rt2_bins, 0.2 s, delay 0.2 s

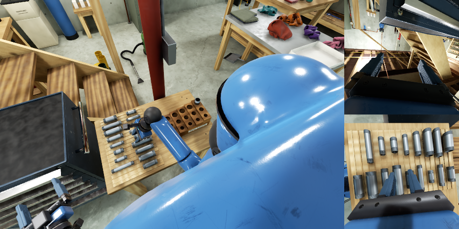R 447 -121 912, 30 38 -88, 95 -24 21, 34. L 397 244 1079, 99 9 -5, -9 100 0, 94. Base. Head -42 56. Camera 83 -47 1611, 41 -37 -83, -67 -75 0

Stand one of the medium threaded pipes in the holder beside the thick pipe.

0 132 144 123 153 137 127 162 128 128 128 128 128 128 0 128 128 128 128 128
